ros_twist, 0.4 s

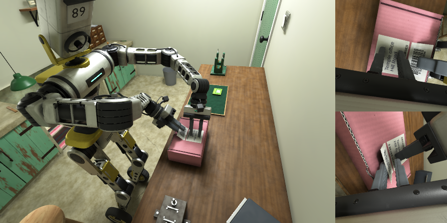R 452 8 94, 77 -2 -64, 64 -2 77, 17. L 518 6 84, -1 -46 -89, -100 3 0, 26. Camera 595 -511 639, -27 73 -63, 96 28 -9

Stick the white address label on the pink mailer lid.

right_twist: {linear: {x: 0.002, y: 0.000, z: 0.006}, angular: {x: 0.00, y: 0.00, z: 0.00}}
right_gripper: {position: 0.021}
left_twist: {linear: {x: 0.001, y: 0.000, z: -0.001}, angular: {x: 0.01, y: -0.02, z: -0.02}}
left_gripper: {position: 0.026}
